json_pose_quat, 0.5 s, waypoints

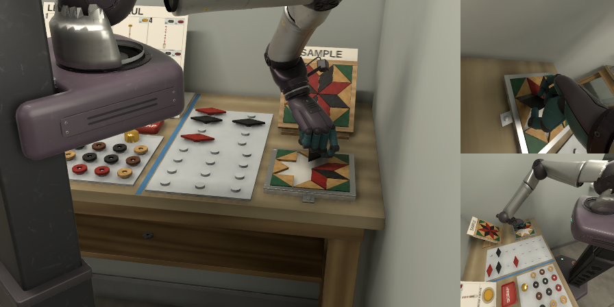R 551 -12 24, 0 1 -100, -9 -100 -1, 17, tips 17 24 107, 18 68 108, 6 44 67, -10 41 60, -21 40 55. Base. Camera -315 -735 608, 57 68 -46, 76 -65 0
{"arm": {"position": [0.551, -0.012, 0.024], "rotation": [0.005, -0.999, 0.044, -0.002], "gripper": 0.017, "thumb": [0.017, 0.024, 0.107], "index": [0.018, 0.068, 0.108], "middle": [0.006, 0.044, 0.067], "ring": [-0.010, 0.041, 0.060], "little": [-0.021, 0.040, 0.055]}, "base": [0.000, 0.000, 0.000]}

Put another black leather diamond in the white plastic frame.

{"arm": {"position": [0.556, -0.019, 0.018], "rotation": [0.004, -0.998, 0.060, -0.001], "gripper": 0.013, "thumb": [0.017, 0.026, 0.106], "index": [0.018, 0.064, 0.107], "ring": [-0.010, 0.042, 0.059]}}
